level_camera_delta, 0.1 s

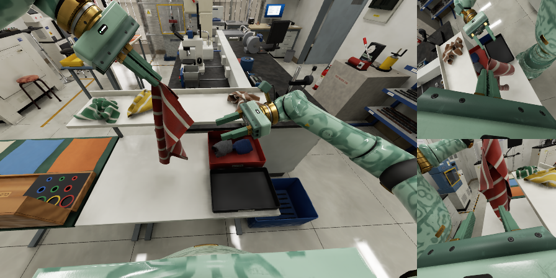R 41 286 299, -95 24 -19, -20 -1 98, 53. L -123 143 312, 63 77 6, -47 44 -76, 3. Base. Head -3 48. Camera 688, 0 74 67, 100 0 0

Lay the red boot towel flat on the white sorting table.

R488491499498495506500 L498501501500514500499 B500500500 E499500
